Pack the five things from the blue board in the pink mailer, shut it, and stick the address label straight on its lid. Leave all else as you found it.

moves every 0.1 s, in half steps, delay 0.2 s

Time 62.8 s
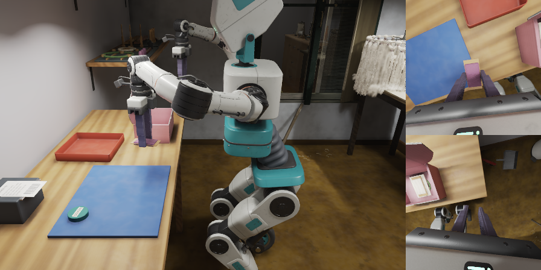C523 R478590628500600500535500594031e534545672 L452609493500600499520501598043e489548432

L495500607503490500500e453476581
L494502609501492501500e455480587
L494502609500494500500e461484590
L497504609501494499500e468488595
L495504607501494501500
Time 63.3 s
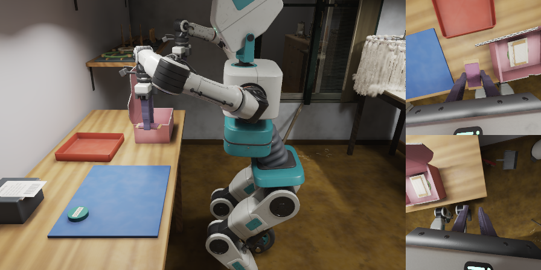C523 R478590628500600500535500594031e534545672 L450607523500600499510501600043e476540456

L494504609501494501500
L494504609501494501500
L494502603501494501500
L496502590503494500500
L497502565503496500500e504502561
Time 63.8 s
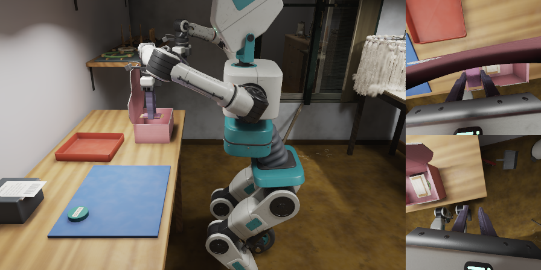C523 R478590628500600500535500594031e534545672 L449608553500600499504501600043e471541485

L497502541501498501500
hold
L498500504
hold
L500498500501500501500
